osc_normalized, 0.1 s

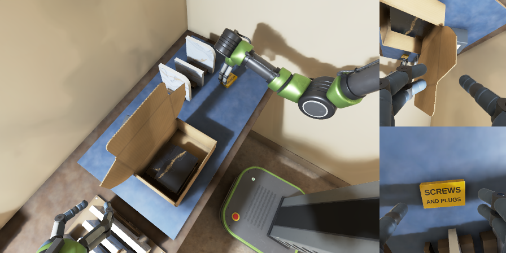R 528 -342 70, 1 -1 -100, 20 98 0, 95, tips 0 -57 146, 12 55 146, -12 55 147. L 578 363 293, 30 -72 -63, 93 38 1, 43, tips 0 31 145, 12 -30 147, -12 -30 147. Base. Camera 358 244 795, 24 -33 -91, -85 -52 -4

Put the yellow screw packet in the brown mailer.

[0.003, 0.006, -0.057, 0.000, 0.000, 0.000, -0.34, 0.000, 0.000, 0.000, 0.000, 0.000, 0.000, 0.000, 0.000, 0.000, 0.000, 0.000, 0.000, 0.000, 0.000, 0.000, 0.30, 0.000, 0.000, 0.000, 0.000, 0.000, 0.000, 0.000, 0.000, 0.000, 0.000, 0.000, 0.000]
